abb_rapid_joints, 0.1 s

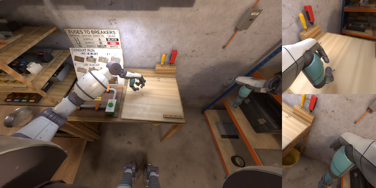R joints 10 115 -27 127 52 -26 64, 499 -485 1061, 0 0 -100, 100 1 0, 119, tips 21 -14 152, 30 130 154, 6 130 155. L joints 43 39 -39 106 74 -67 4, 589 62 938, -31 -31 -90, -72 70 1, 5, tips 24 -40 133, 26 -77 135, 9 -54 93. Torso joints 548. Base. Head 6 54. Camera 128 7 1517, 58 6 -81, 10 -100 0
T_ROB_R: MoveAbsJ [10.1,115.1,-27.3,127.4,51.7,-25.7,64.5], vmax, fine, tool0;
T_ROB_R: g_MoveTo 119.0;
T_ROB_R: Set_thumb [21.4,-13.6,151.9];
T_ROB_R: Set_index [29.9,129.6,153.6];
T_ROB_R: Set_middle [5.8,130.3,154.5];
T_ROB_L: MoveAbsJ [42.6,38.6,-38.8,105.7,74.2,-67.4,4.2], vmax, fine, tool0;
T_ROB_L: g_MoveTo 5.4;
T_ROB_L: Set_thumb [24.1,-39.8,133.1];
T_ROB_L: Set_index [26.4,-77.0,135.3];
T_ROB_L: Set_middle [8.8,-54.2,92.9];
Set_torso [548.1];
Set_base [0.0,0.0,0.0];
Set_head [5.7,54.4];

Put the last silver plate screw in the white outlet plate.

T_ROB_R: MoveAbsJ [10.2,115.1,-27.4,127.4,51.7,-25.5,64.5], vmax, fine, tool0;
T_ROB_R: Set_thumb [21.2,-13.5,151.9];
T_ROB_R: Set_index [30.0,129.5,153.6];
T_ROB_R: Set_middle [5.7,130.2,154.5];
T_ROB_L: MoveAbsJ [41.0,36.2,-38.1,99.1,79.3,-65.8,-0.4], vmax, fine, tool0;
T_ROB_L: g_MoveTo 5.2;
T_ROB_L: Set_thumb [24.1,-39.4,133.4];
T_ROB_L: Set_index [26.6,-76.8,135.3];
T_ROB_L: Set_middle [8.8,-54.2,93.1];
Set_base [-0.1,-0.1,0.0];
Set_head [5.8,54.4];
